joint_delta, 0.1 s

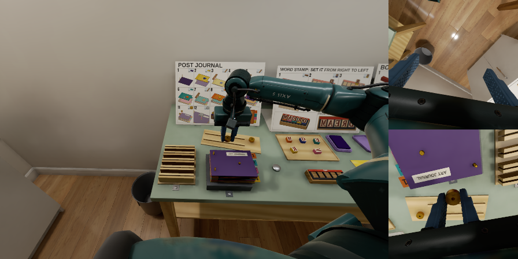R joints 77 61 -82 105 -97 89 -113, 447 -297 130, 1 0 -100, 39 92 0, 23. L joints 0 125 27 112 -47 98 -147, 321 329 414, 0 0 -100, 0 100 0, 110. Torso joints 406. Base. Head -22 42. Camera 107 -31 541, 69 -28 -67, -37 -93 0

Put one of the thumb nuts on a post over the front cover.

R498484497505495498425477 B500500500
